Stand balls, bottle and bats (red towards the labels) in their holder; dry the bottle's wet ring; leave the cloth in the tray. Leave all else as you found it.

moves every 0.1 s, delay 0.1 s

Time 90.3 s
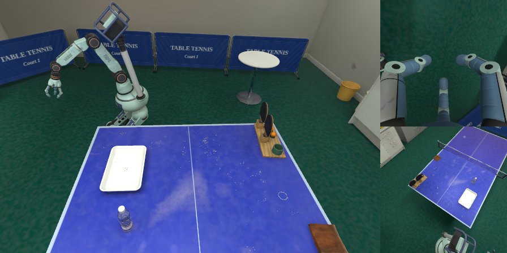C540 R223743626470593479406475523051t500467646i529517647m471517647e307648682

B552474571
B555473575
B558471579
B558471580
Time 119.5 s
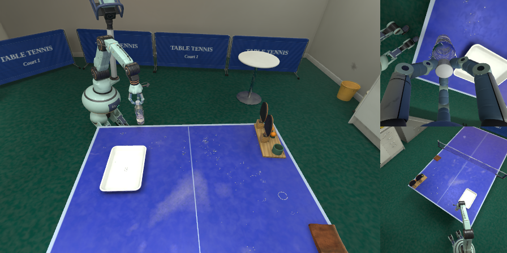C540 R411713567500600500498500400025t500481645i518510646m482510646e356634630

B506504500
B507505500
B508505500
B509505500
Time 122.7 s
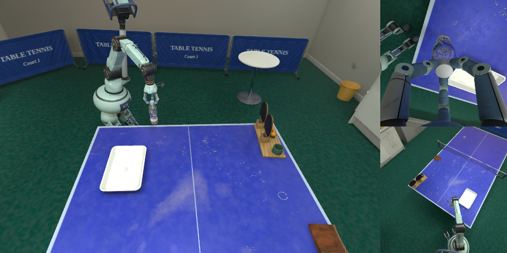C540 R437713568500600500498500400025t500481645i518510646m482510646e381634632

hold
hold
B501501500
B503501500
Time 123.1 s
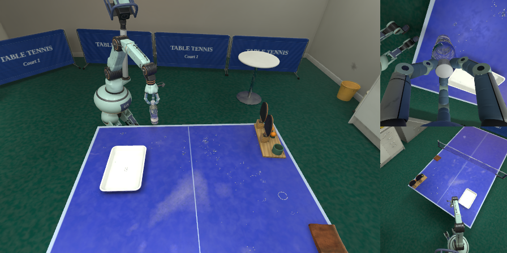C540 R438713568500600500498500400025t500481645i518510646m482510646e382634632

B505502500
B506503500
B506504500
B507504500
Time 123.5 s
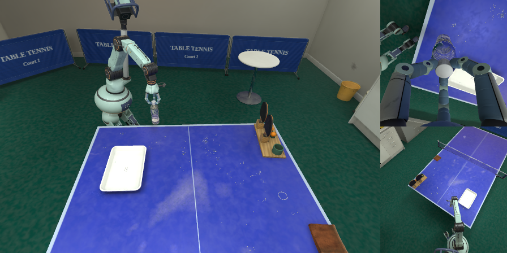C540 R440713568500600500498500400025t500481645i518510646m482510646e384634632

B508505500
B509505500
B509505500
B509505500
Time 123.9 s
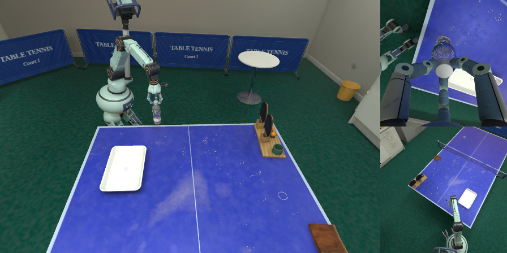C540 R444713569500600500498500400025t500481645i518510646m482510646e388634632

B508505500
B508505500
Rt501517492i477487486m521489488 B507504500
B506504500
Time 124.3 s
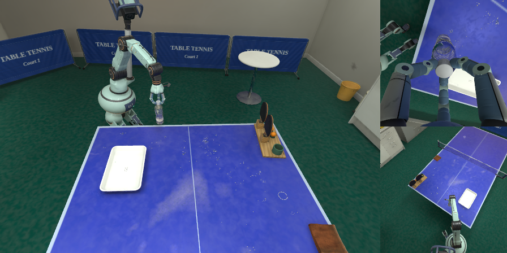C540 R448713569500600500498500400025t500481645i518510646m482510646e392634633

B506503500
B505503500
hold
B501501500
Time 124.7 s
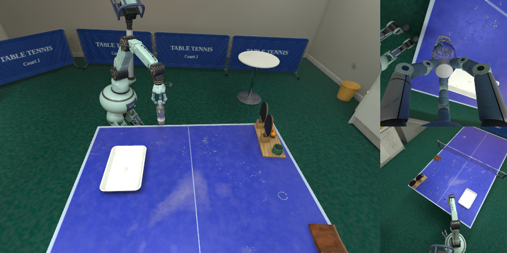C540 R451713569500600500498500400025t500481646i518510646m482510646e395634633

hold
B502501500
B503501500
B504502500
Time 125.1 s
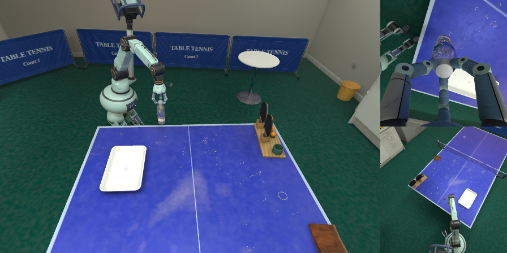C540 R451713569500600500498500400025t500481646i518510646m482510646e396634633

B505503500
B507504500
B508505500
B508505500
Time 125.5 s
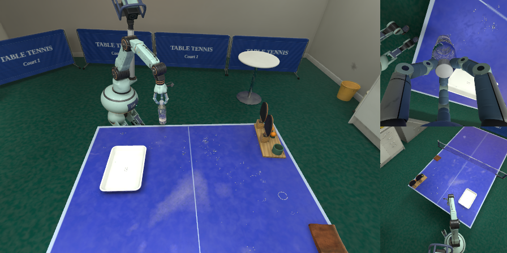C540 R454713569500600500498500400025t500481646i518510646m482510646e398634633

B508505500
B509505500
B509505500
B508505500
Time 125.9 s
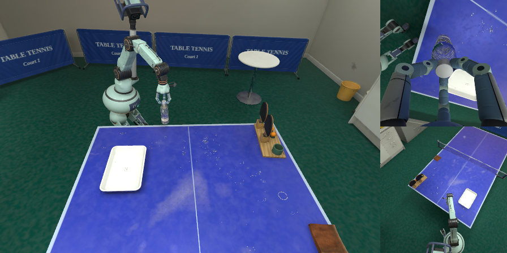C540 R458713570500600500498500400025t500481646i518510646m482510646e403634633

B508504500
B507504500
B507504500
B505503499
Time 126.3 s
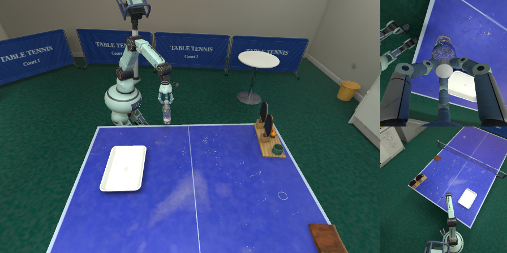C540 R462713570500600500498500400025t500481646i518510646m482510646e407634633

B504502499
B503502500
hold
hold
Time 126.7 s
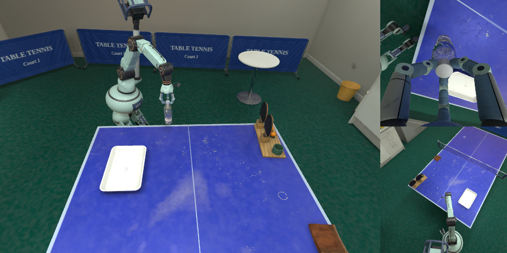C540 R465713570500600500498500400025t500481646i518510646m482510646e409634633

B501501500
B503501500
B505502500
B506503500
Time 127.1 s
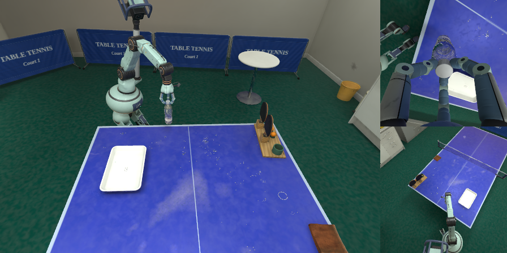C540 R465713570500600500498500400025t500481646i518510646m482510646e410634633

B507504500
B507505500
B508505500
B508505500
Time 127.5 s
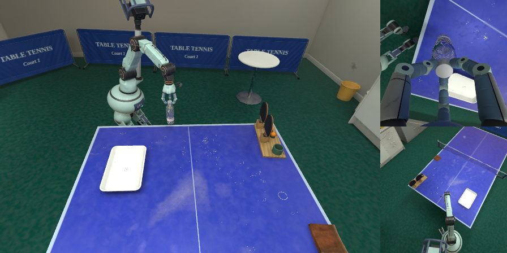C540 R468713570500600500498500400025t500481646i518510646m482510646e413634634

B509505500
B509505500
B509505500
B508505500
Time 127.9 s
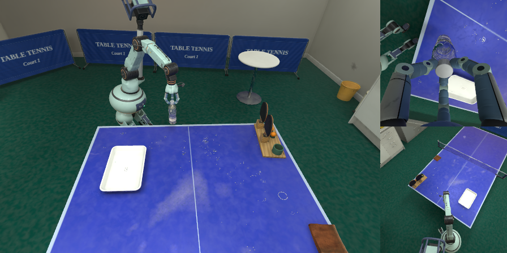C540 R473713570500600500498500400025t500481646i518510646m482510646e417634634

B507504500
B506503500
B505503500
B504502500
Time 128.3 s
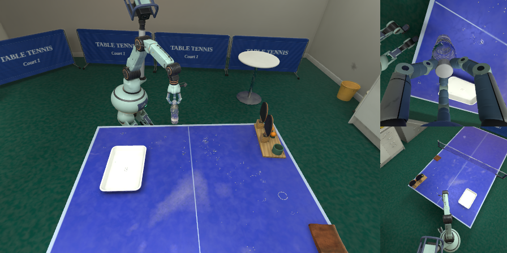C540 R477713570500600500498500400025t500481646i518510646m482510646e421634634

B503502500
hold
hold
B501501500
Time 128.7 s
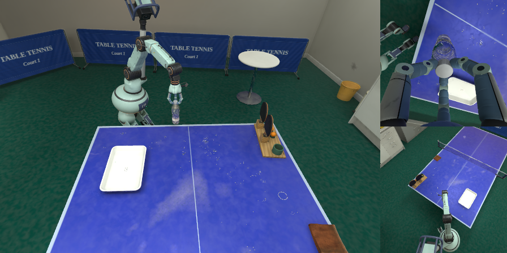C540 R478713571500600500498500400025t500481646i518510646m482510646e422634634

B503502500
B505502500
B506503500
B507504500
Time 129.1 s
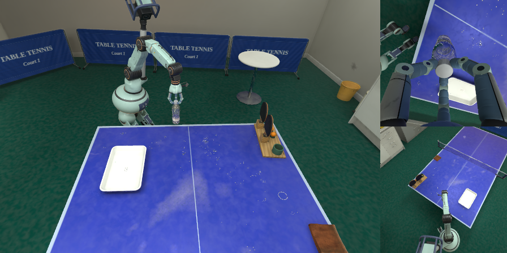C540 R480713571500600500498500400025t500481646i518510646m482510646e424634634

B507504500
B508505500
B509505500
B509505500
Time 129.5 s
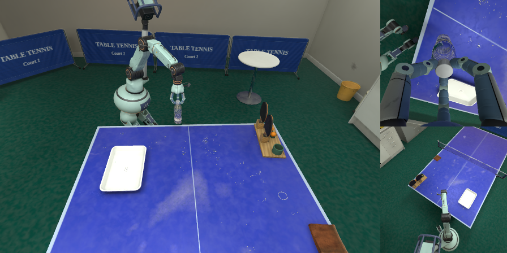C540 R483713571500600500498500400025t500481646i518510646m482510646e427634634

B508505500
B508505500
B508505500
B507504500
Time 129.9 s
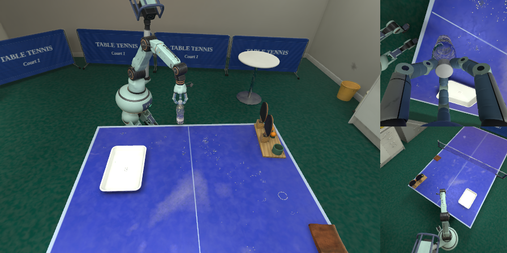C540 R488713571500600500498500400025t500481646i518510646m482510646e432634635

B506503500
B505503500
B504502500
B503502500
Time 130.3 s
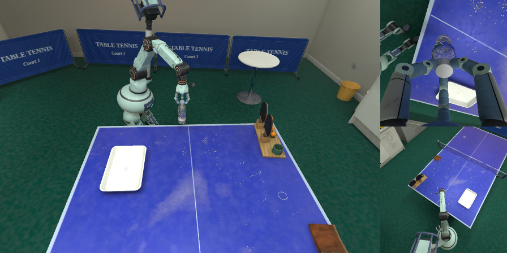C540 R491713571500600500498500400025t500481646i518510646m482510646e435634635

hold
hold
B502500500
B503502500
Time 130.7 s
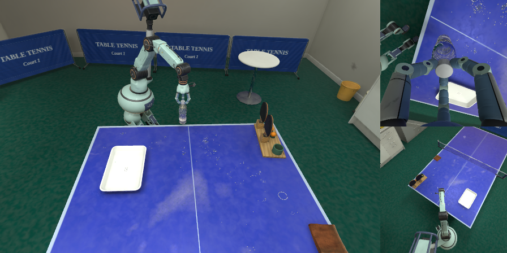C540 R492713571500600500498500400025t500481646i518510646m482510646e436634635

B505503500
Rt501517491i477486485m520488488 B506503500
B507504500
B507505500
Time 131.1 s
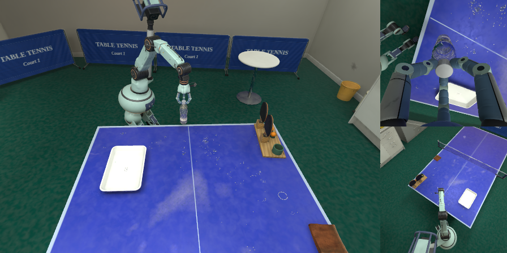C540 R494713572500600500498500400025t500481646i518510646m482510646e438634635

B508505500
B509505500
B509505500
B509505500
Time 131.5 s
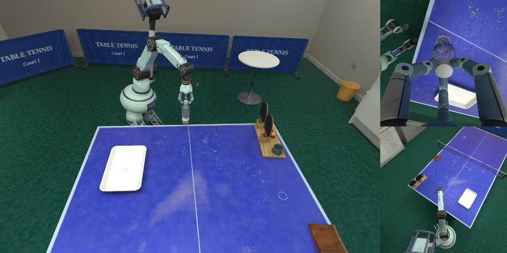C540 R498713572500600500498500400025t500480646i518510646m482510646e442634635

B508504500
B508504499
B507504499
B506504500
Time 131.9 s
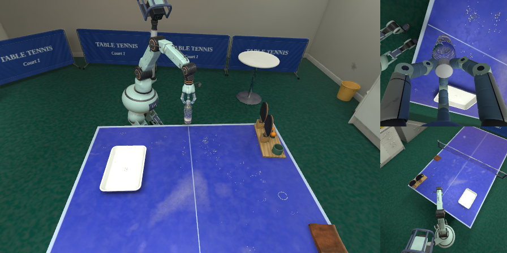C540 R502713572500600500498500400025t500480646i518510646m482510646e446634635

B505503501
B504502500
hold
B501501500
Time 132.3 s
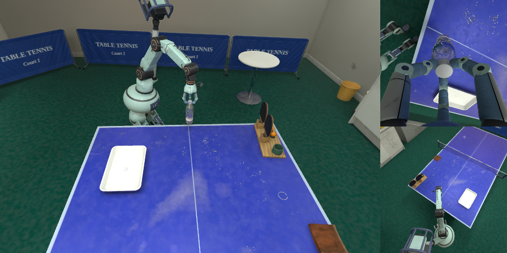C540 R505713572500600500498500400025t500480646i518510646m482510646e449634636

hold
hold
Rt501517491m520490488 B501501500
B503501500
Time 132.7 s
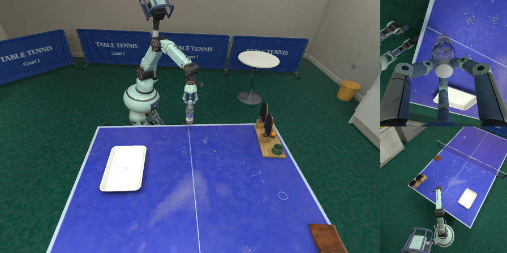C540 R505713572500600500498500400025t500480646i518510646m482510646e449634636

B503502500
B503502500
B504502500
B505503500
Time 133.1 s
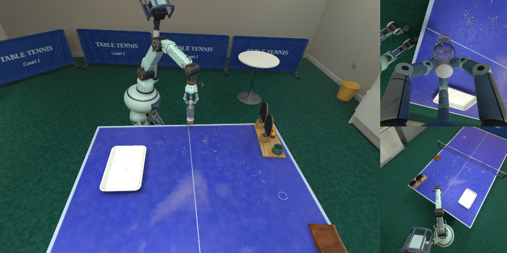C540 R506713572500600500498500400025t500481645i518510646m482510646e451634636

B505503500
B506503500
B507504500
B507504500
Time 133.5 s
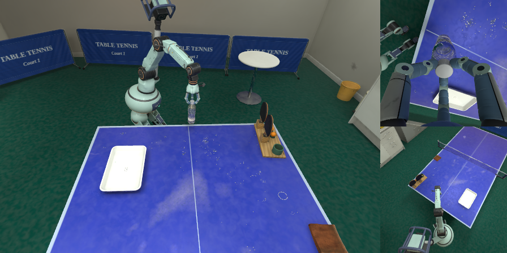C540 R509713572500600500498500400025t500481645i518510646m482510646e453634636

B507504500
B508505500
B509505500
B509505500
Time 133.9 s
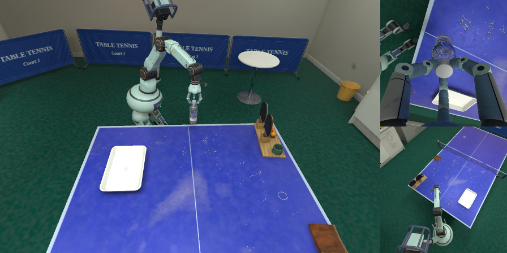C540 R513713572500600500498500400025t500481645i518510646m482510646e457634636

B509506500
B510506500
B511506500
B511506500
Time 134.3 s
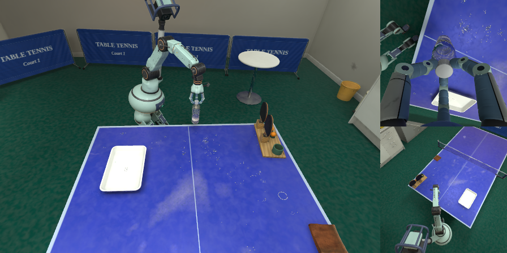C540 R517713573500600500498500400025t500481645i518510646m482510646e462634636

B511507500
B512507500
B513507500
B513507500
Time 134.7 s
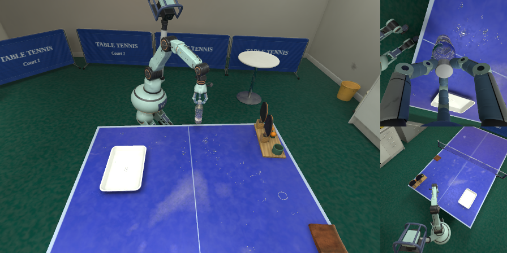C540 R523713573500600500498500400025t500481645i518510646m482510646e467634637

B513507500
B513508499
B513508499
B514508500
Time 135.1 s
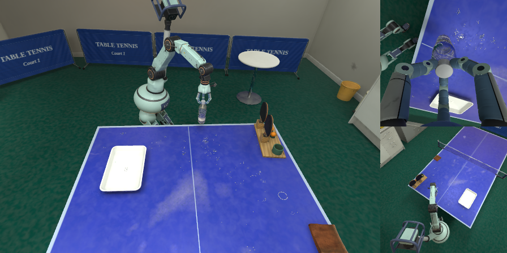C540 R530713573500600500498500400025t500481645i518510646m482510646e474634637

B514508500
B515509500
B515509500
B515509500
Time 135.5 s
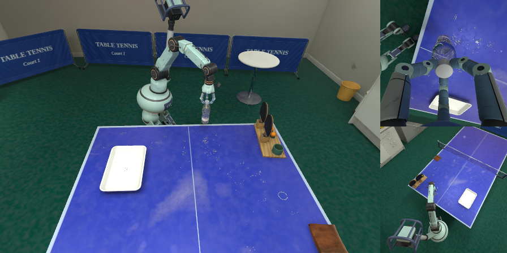C540 R536713573500600500498500400025t500481645i518510646m482510646e481634637

B515508500
B515508500
B515509500
B515509500
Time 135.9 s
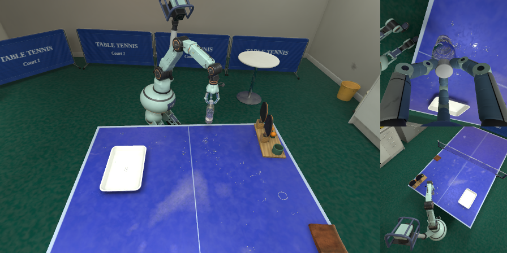C540 R544713574500600500498500400025t500481645i518510646m482510646e489634638

B515509500
B515509500
B515509500
B516509500
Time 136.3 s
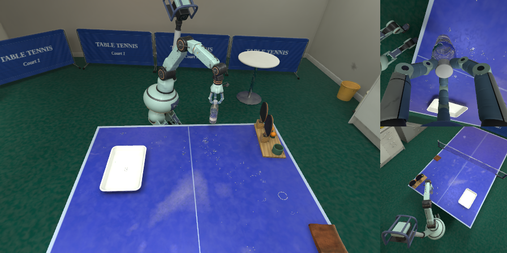C540 R552713575500600500498500400025t500481645i518510646m482510646e496634638

B516509500
B515509500
B515509500
B515508500
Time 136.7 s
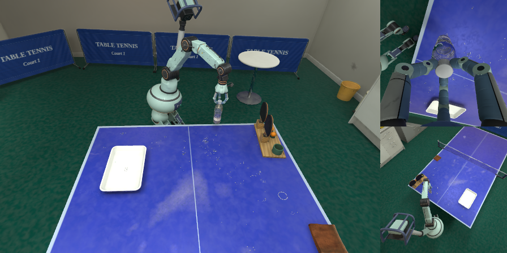C540 R560713575500600500498500400025t500481645i518510646m482510646e504634639

B515508500
B515509500
B514509500
B514508500
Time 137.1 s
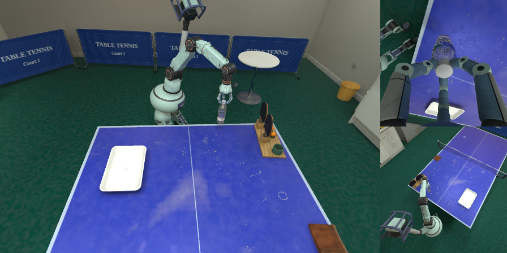C540 R567713575500600500498500400025t500481645i518510646m482510646e512634639

B514508500
B514508500
B513508500
B513508500
